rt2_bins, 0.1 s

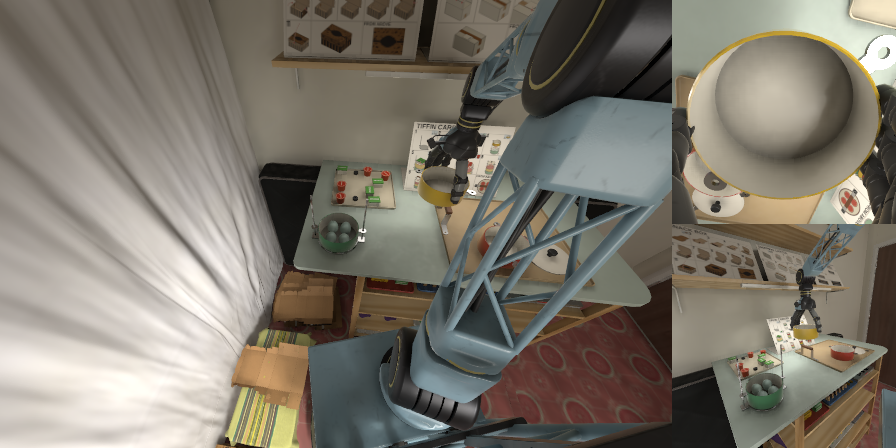R 555 -277 238, -1 -1 -100, 99 -12 0, 148, tips 0 -87 176, 30 79 180, 0 85 178, -30 79 179. Base. Camera 18 189 696, 66 -12 -74, -18 -98 0

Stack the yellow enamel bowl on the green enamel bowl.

0 128 146 133 129 128 140 32 128 128 128 128 128 128 128 128 128 128 128 128 128 128 128
